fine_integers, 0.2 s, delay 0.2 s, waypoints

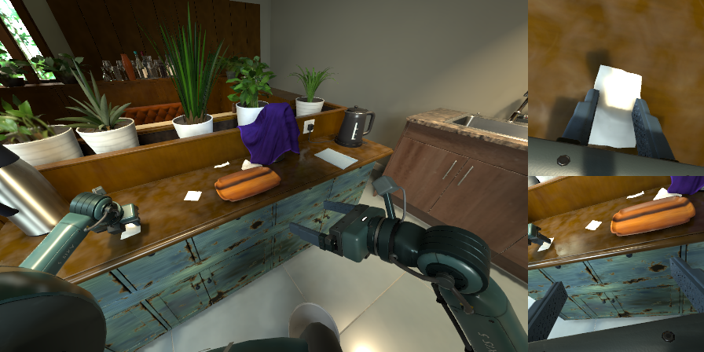R 399 -15 1064, 50 77 -39, 81 -58 -9, 110. L 383 581 866, 37 32 -87, 67 -75 0, 37. Head 15 35. Camera 113 21 1358, 79 21 -57, 26 -97 0
39924,-1470,106356,-20108,-9638,-12608,11000,38325,58092,86601,-26888,-10281,-7055,3660,2627,6111

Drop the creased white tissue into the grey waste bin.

40019,-1352,106282,-20128,-9645,-12588,11000,38363,58137,85807,-26949,-10291,-6938,2660,2713,6180
